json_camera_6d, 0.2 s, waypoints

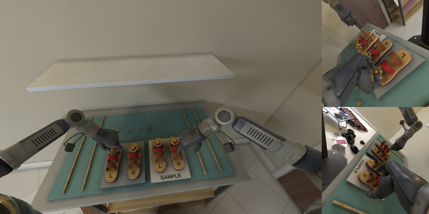R 119 200 563, 0 73 68, -99 8 -8, 43, tips 15 7 125, 15 87 125, 7 43 74, -10 40 66, -22 39 59. L -237 215 623, -1 73 68, -100 -4 3, 6, tips 18 -32 106, 18 -62 108, 6 -44 66, -9 -40 59, -21 -40 53. Base. Camera 668, 0 -73 -68
{"right": {"position": [0.119, 0.200, 0.563], "rotation": [0.116, 0.677, -0.727, -0.993, 0.080, -0.083], "gripper": 0.043, "thumb": [0.015, 0.007, 0.125], "index": [0.015, 0.087, 0.125], "middle": [0.007, 0.043, 0.074], "ring": [-0.010, 0.040, 0.066], "little": [-0.022, 0.039, 0.059]}, "left": {"position": [-0.237, 0.215, 0.623], "rotation": [-0.053, 0.679, -0.732, -0.999, -0.041, 0.035], "gripper": 0.006, "thumb": [0.018, -0.032, 0.106], "index": [0.018, -0.062, 0.108], "middle": [0.006, -0.044, 0.066], "ring": [-0.009, -0.040, 0.059], "little": [-0.021, -0.040, 0.053]}, "base": [0.000, 0.000, 0.000]}

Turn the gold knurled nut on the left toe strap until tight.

{"right": {"position": [0.120, 0.199, 0.563], "rotation": [0.116, 0.677, -0.727, -0.993, 0.081, -0.083], "gripper": 0.043, "thumb": [0.015, 0.007, 0.125], "index": [0.015, 0.086, 0.125], "middle": [0.007, 0.043, 0.074], "ring": [-0.010, 0.040, 0.066], "little": [-0.021, 0.039, 0.059]}, "left": {"position": [-0.239, 0.215, 0.622], "rotation": [0.382, 0.628, -0.678, -0.924, 0.255, -0.284], "gripper": 0.007, "thumb": [0.018, -0.032, 0.106], "index": [0.018, -0.063, 0.108], "middle": [0.006, -0.044, 0.067], "ring": [-0.009, -0.040, 0.060], "little": [-0.021, -0.039, 0.054]}, "base": [0.000, 0.000, 0.000]}
